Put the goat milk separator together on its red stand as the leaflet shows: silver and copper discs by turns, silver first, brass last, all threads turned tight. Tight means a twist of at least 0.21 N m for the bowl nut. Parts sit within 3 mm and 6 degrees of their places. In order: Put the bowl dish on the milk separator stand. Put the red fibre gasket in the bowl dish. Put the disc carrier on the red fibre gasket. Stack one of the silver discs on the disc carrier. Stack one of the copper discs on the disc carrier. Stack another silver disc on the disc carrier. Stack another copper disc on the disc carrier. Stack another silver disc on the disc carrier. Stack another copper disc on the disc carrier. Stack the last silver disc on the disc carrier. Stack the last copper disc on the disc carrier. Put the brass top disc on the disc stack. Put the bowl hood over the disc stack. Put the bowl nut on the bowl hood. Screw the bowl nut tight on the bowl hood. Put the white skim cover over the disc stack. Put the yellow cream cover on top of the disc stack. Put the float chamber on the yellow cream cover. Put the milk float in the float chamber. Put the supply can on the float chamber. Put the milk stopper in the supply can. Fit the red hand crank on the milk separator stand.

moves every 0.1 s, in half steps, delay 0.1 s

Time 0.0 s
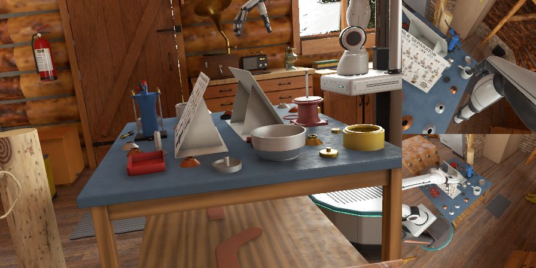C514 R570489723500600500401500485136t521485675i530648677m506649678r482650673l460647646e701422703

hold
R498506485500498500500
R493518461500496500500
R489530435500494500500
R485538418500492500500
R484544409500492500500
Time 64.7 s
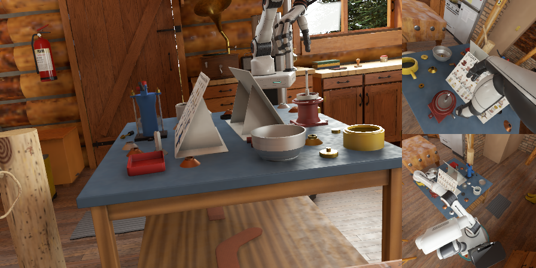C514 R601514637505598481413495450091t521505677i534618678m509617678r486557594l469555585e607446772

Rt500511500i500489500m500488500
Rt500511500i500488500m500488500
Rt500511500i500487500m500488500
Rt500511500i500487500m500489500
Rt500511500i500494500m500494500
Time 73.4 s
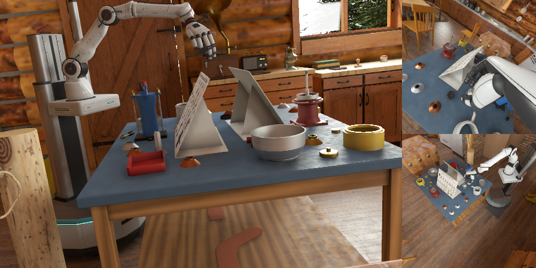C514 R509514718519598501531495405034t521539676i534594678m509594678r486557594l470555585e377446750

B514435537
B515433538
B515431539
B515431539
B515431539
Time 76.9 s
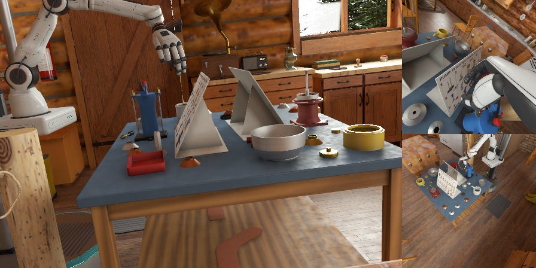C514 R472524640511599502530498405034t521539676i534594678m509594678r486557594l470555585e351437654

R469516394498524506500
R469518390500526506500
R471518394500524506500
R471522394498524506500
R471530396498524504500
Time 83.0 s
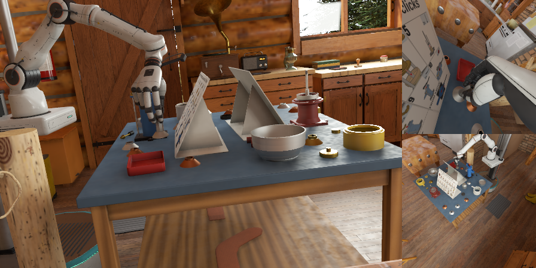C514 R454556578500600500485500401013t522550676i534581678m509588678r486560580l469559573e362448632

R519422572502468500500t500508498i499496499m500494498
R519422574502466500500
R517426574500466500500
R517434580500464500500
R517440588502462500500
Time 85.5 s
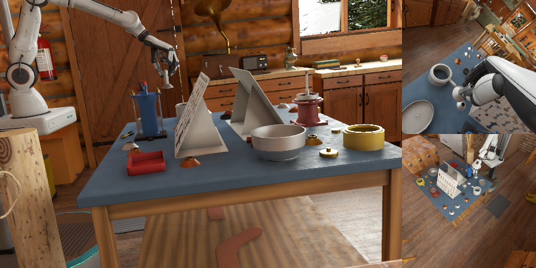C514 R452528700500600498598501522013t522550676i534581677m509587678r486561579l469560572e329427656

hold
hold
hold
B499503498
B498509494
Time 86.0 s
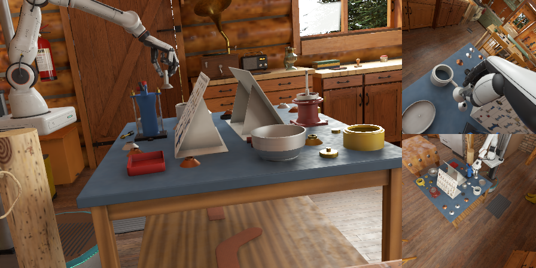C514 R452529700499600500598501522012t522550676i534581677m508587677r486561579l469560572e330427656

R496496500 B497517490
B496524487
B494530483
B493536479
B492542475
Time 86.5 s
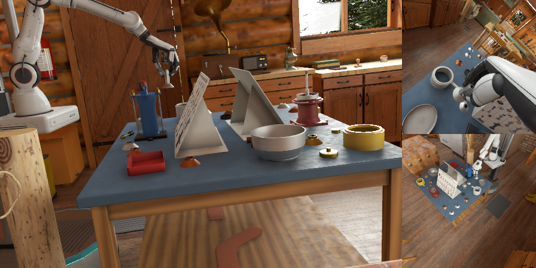C514 R453528704499600500599501517012t522550676i534581677m508587677r486561579l469560572e329427665

B491548472
B490553469
B490558466
B489560465
Rt498508498i500499500 B489564463
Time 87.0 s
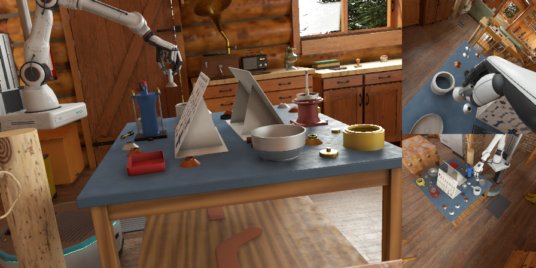C514 R458528714499600500600501504012t522550676i534581677m508587677r486561579l469560572e330427693

B489566461
B488569459
B488570459
B488570459
B488570459
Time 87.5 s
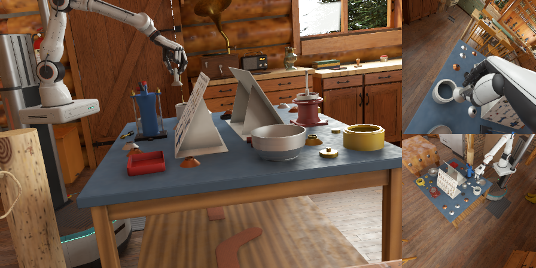C514 R464528724499600500600501490013t521550676i534581678m508587677r486561579l469560572e334427717

B488570459
B488568460
B488565462
B489563463
B490559465
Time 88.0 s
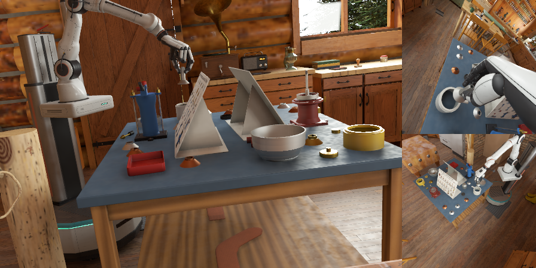C514 R474528734499600500597501474013t521550676i534581678m508587677r486561579l469560572e345427753

B490554468
B491550471
B491546474
B492540477
B493534480
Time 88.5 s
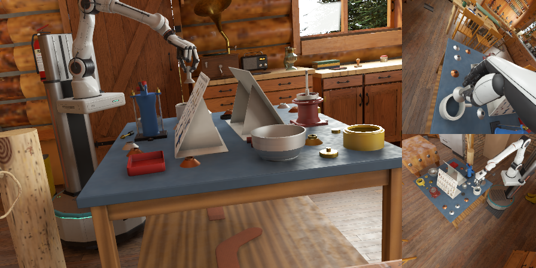C514 R481528740499600501593501464013t521550676i534581678m508587677r486561579l469560572e354427770

B495527483
B496521487
B497514492
B499507496
B500503498
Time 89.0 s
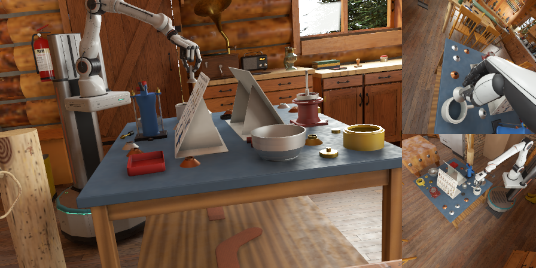C514 R484528743499600500592501460013t521550676i534581678m508587677r486561579l469560572e360427780

B501504498
R498498501 B501509495
Rm500493497 B502514492
B503519490
B504523487
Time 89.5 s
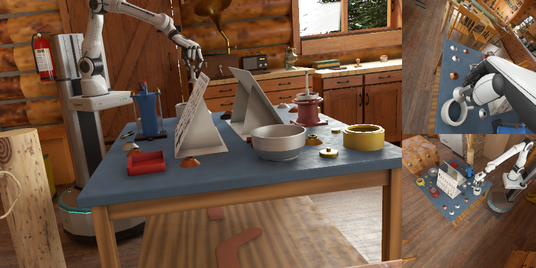C514 R487528742499600501591501458013t521550676i534581678m508587677r486561579l469560572e362427782

B505528484
B505532482
B506536480
B507540477
B508544475
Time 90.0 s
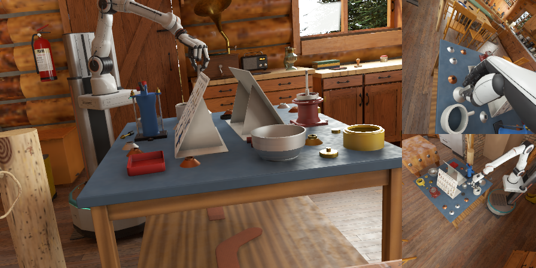C514 R498528741499600501587501451013t521550676i534581678m508587677r486561579l469560572e378427791

B508547474
B508551472
B509554469
B510557467
B511559467
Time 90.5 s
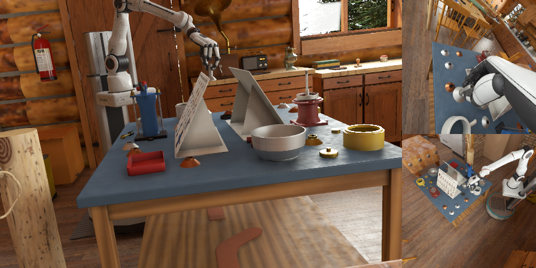C514 R512528739499600501582501443013t521550676i534581678m508587677r486561579l469560572e395427799

B512563465
B512566463
B512567462
B513568461
B513569461
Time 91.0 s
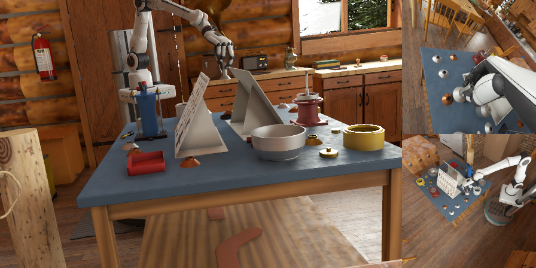C514 R533528733499600501572501431013t521550676i534581678m508587677r486561579l469560572e430427810

B513570460
B513572459
B514573459
B514572459
B513572459
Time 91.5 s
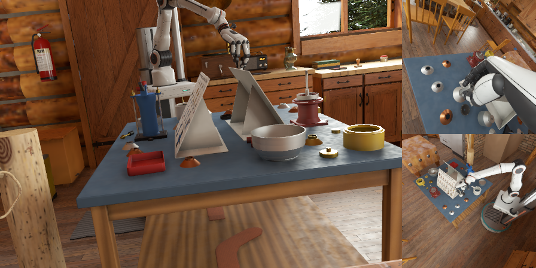C514 R552528724499600501562501421013t521550676i534581678m508587677r486561579l469560572e457427815

B513572459
B514573459
B514573459
B513572459
B512569461
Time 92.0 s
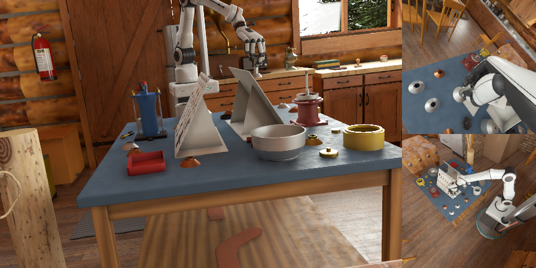C514 R572529710500600501547501412013t521550676i534581678m508587677r486561579l469560572e497427816

B512566463
B512564463
B512563464
B511561466
B510558467
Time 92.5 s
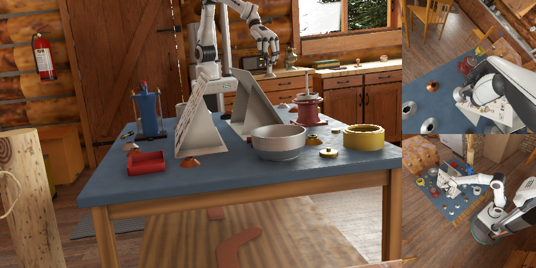C514 R585528697500600501536501407013t521550676i534581678m508587677r486561579l469560572e521427813

B510554469
B509551471
B508547474
B507544475
B507540477
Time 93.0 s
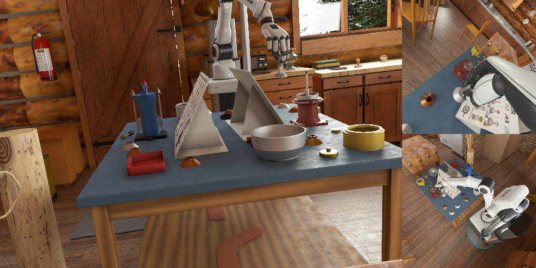C514 R596528684500600501524501403013t521550676i534581678m508587677r486561579l469560572e550427805

B506536480
B505532483
B505528484
R498496502498500500500 B504523486
B503518489
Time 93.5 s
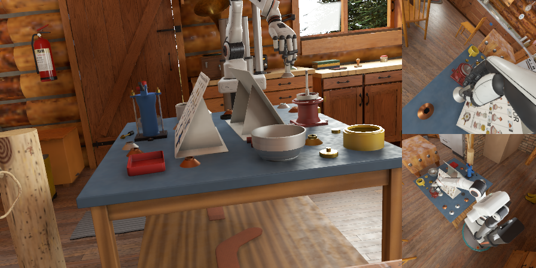C514 R601529676500600501517501402013t521550676i534581678m508587677r486561579l469560572e563427800

B502514493
B501510495
hold
hold
hold
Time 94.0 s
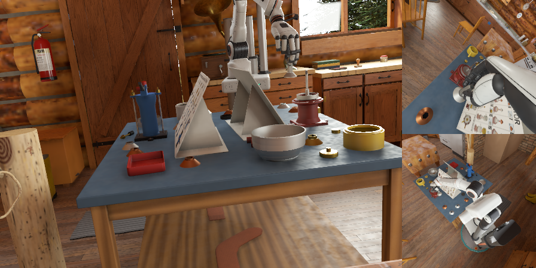C514 R603528674500600501516501401013t521550676i534581678m508587677r486561579l469560572e567427799

hold
hold
R502478476
R504458448
R506446427
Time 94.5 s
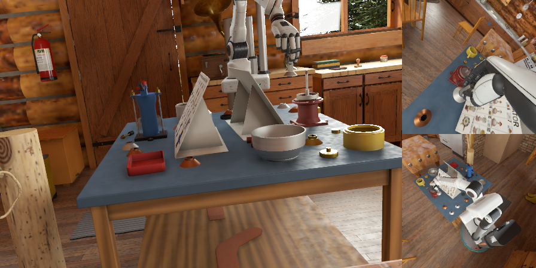C514 R603524668500600501516501401013t521550676i534581678m508587677r486561579l469560572e567428795

R510440417500502500500
R511442407
R509454403
R509478407
R509492409
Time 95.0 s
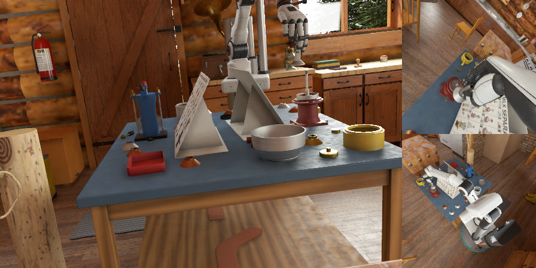C514 R606513643499600502515502401013t521550676i534581678m508587677r486561579l469560572e572441774

R508502421496502498500
R505506437
R503508460
R502504480
R501496492
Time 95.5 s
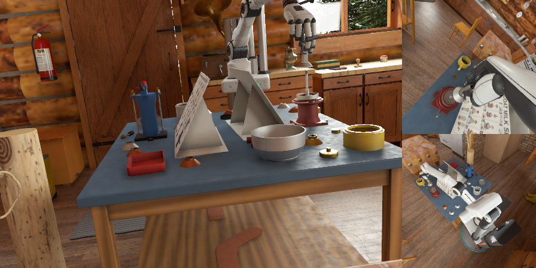C514 R608515628500600502514502401013t521550676i534581678m508587677r486561579l469560572e575456760

hold
hold
hold
R498496502
hold
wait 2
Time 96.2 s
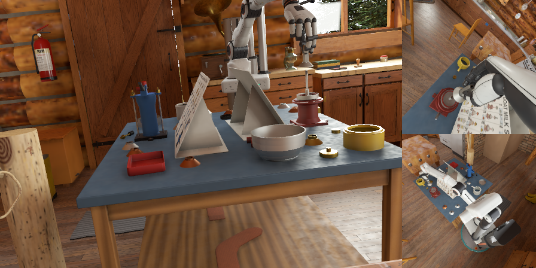C514 R608515627500600501514501401013t521550676i534581678m508587677r486561579l469560572e575456760

hold
R496496504
hold
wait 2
R496500502498496498500
R496504502498490498500
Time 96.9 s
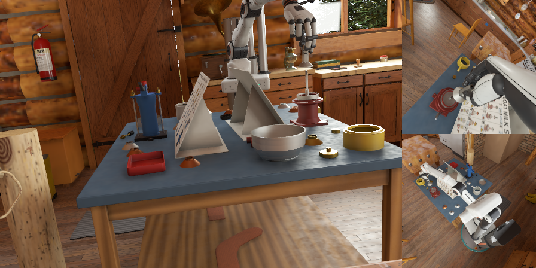C514 R608515627500600500515500401013t521550676i534581678m508587677r486561579l469560572e574455760

R496508502498488496500
R496512502496488494500
R496514502496492496500
R498514502
R500510504
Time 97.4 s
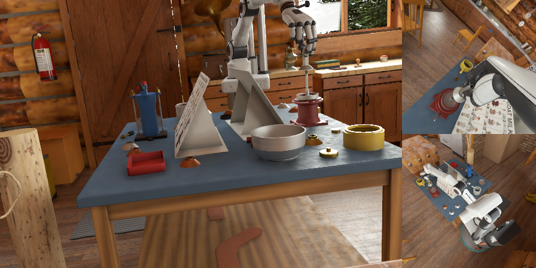C514 R608519627503600498524497403013t521550676i534581678m508587677r486561579l469560572e572454761

hold
hold
hold
R498518502
R498540502
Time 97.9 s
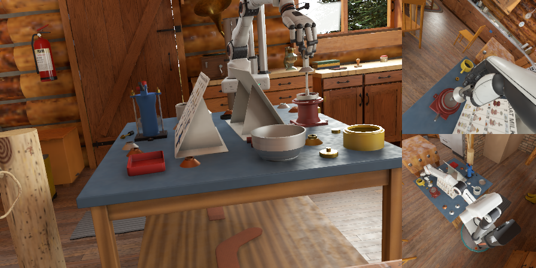C514 R608520627503600498524497403013t521550676i534581678m508587677r486561579l469560572e572454761

R498564500
R498572500
R498576502
R500570504
R498552502
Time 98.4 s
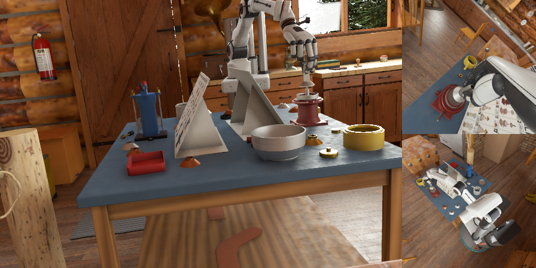C514 R608540627503600498524497403012t521550676i534580678m508587677r486561579l469560572e573457759

R498530502
R498510502
R498502502
hold
hold
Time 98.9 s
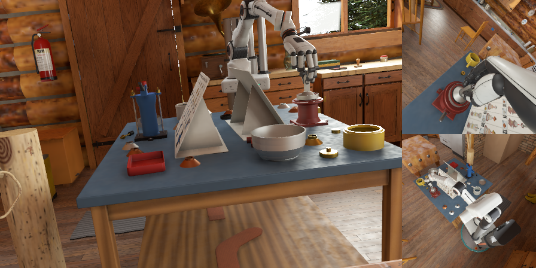C514 R608546627503600498524497403012t521550676i534580678m508587677r486561579l469560572e573458758

R498498502t499504499m500497499
Rt500499500i500499500m500499500
Ri500501500m500501500
Rt500499500i500502500m500502500
Rt500498500i500503500m500502500
Rt500497500i500504500m500503500
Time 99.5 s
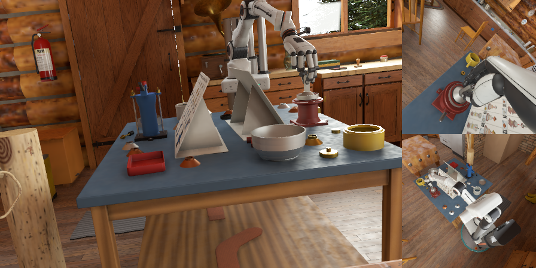C514 R608546627503600498524497403016t521548676i534581678m508588677r486561579l469560572e573458758

Rt500495500i500508500m500504500r500497504l501497503
Ri500508500m500502500r500496505l500498504
Rt500497500r500498508l501497508
Rr500499506l500499505
hold
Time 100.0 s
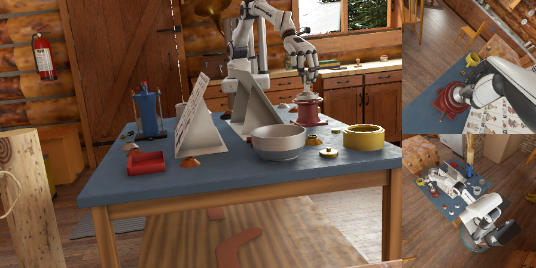C514 R608546627503600498524497403028t521542676i534591678m508592677r486558587l469556579e573458758

Rr500500503l501500502
Rr500500503l501500502
Rr500500503l501500502
Rm501500500r500500503l500500502
R498486504l500500502
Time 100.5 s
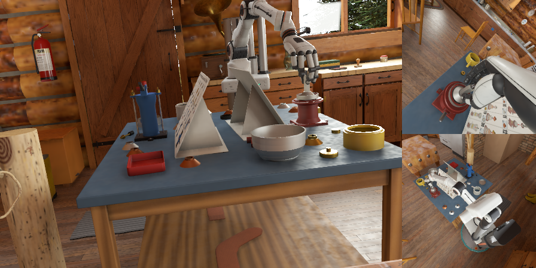C514 R608546627503600498524497403028t521542676i534591678m509592677r486557593l470556583e573458758

R498466504l500499502
R498440504
R498420502
R498418502
R498436502
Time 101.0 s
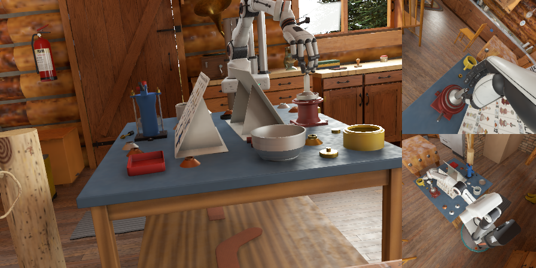C514 R608531627503600497523497403028t521542676i534591678m509592677r486557594l469555585e572454761

R500460502
R500482502
hold
R498498502
hold
Rt500498501i499503502m500499500
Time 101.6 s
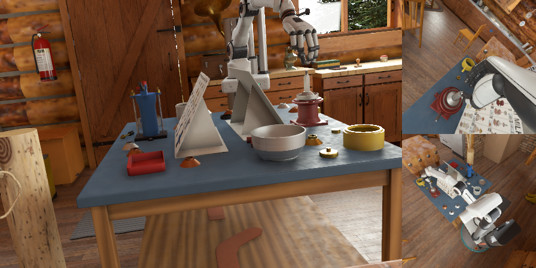C514 R608526627503600498524497403028t521542676i534591678m509592677r486557594l469555585e572454761

Rt500486503i498517504m499490494
Rt500467503i497532503m498471466
Rt500454499i493542499m499471442
Rt501463497i493537495m501487446
Rt501476496i492521495m501499473
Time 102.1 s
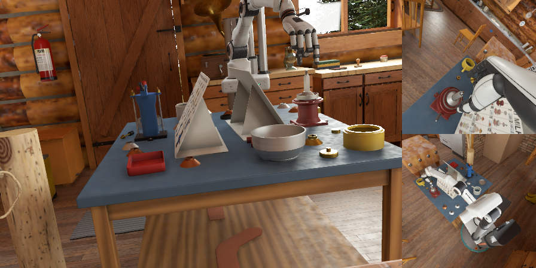C514 R608526627503600498524497403076t521500679i528635681m508560626r486557594l469555585e572454761

Ri495508497m501499492
Rm500501494
hold
R493494517502498498500t499509502i499495502
R485488539502494496500t499515502i499489502
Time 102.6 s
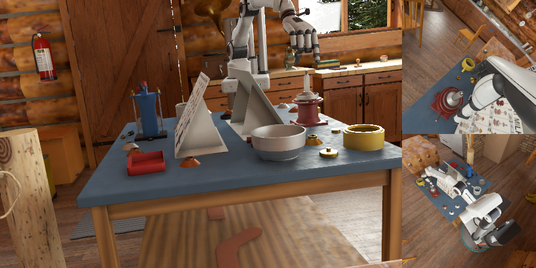C514 R608526627503600498524497403099t522485675i522648676m508562606r486557594l469555585e572454761

R473486566502490494500t500513501i500488501
R465490587503486492500i500491499
R461494595505486490500i500495498
R461498599507484489500t500498498i500493499
R463506599509484489500t499487498i500488500
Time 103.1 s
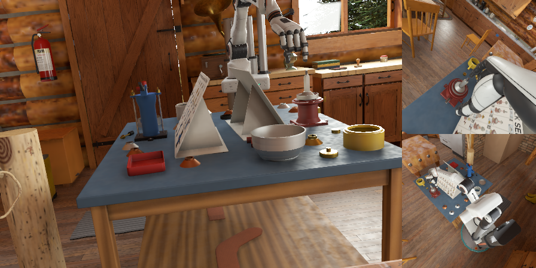C514 R600524651511599501535497407075t522500677i521629678m508562606r486557594l469555585e564436779

R463520597509484489500i500487500
R465536593509486491500t500493499i500487497
R466550587509486491500i500487489
R470560581509486491500i501488482
R470566577510488493500i502489483
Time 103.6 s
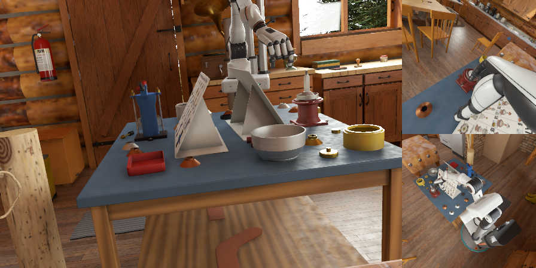C514 R593533673518598507546498411075t521488676i522607669m508562606r486557594l469555585e560430790

R472566576508488493500i502490491
R470566577508486493500t500506501i499501502m500499499l501500499
R470568577508486493500t500513502i500499499m501500496r500500497l501501497
R472568576508488493500t500505500i500499498m501500500r499500500l501500500
R472566576510488493500t500506499m500500502r500500501l500500501
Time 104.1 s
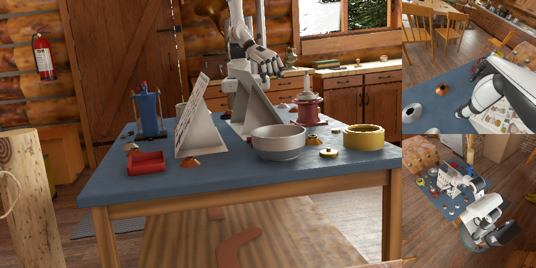C514 R585553696524596515557499418060t521498678i524598657m509562603r486557592l470556583e555429792

R472564574510488493500t500508499i500496500
R472566574508488493500t500511500
R472568574508488493500t500512500i500497500
R473568572508488495500t500512500
R473570570508490495500t500511499
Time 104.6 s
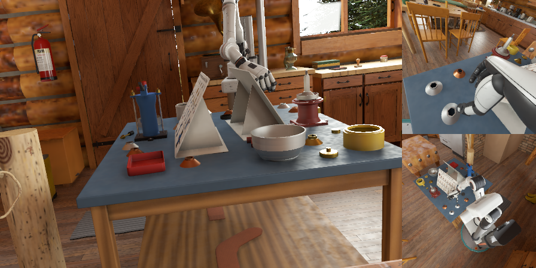C514 R578572717527593523566500425043t521513677i524594657m509562606r486557594l470555584e549432786

R479564562508490495500t501512493
R483550545506492498500t501514484
R490532527504494500500t502514480
R495516516502498500500t501509486
R497506508t501506495
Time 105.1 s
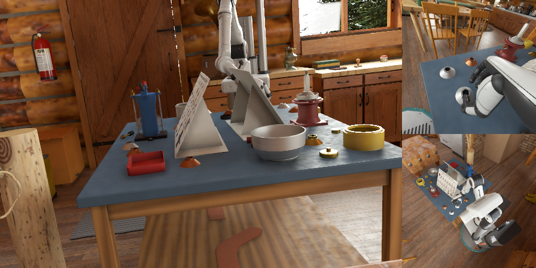C514 R574584728529591529570500429022t524535656i524594657m509562606r486557594l470555584e544437780

Rt498496505i500497499m500500499r500500499l500500499
Rt499495502i500499500m500501500r499500500l501500500
Rt501500497m500501500
Ri500501500m500500501l500500501
Rt501504498
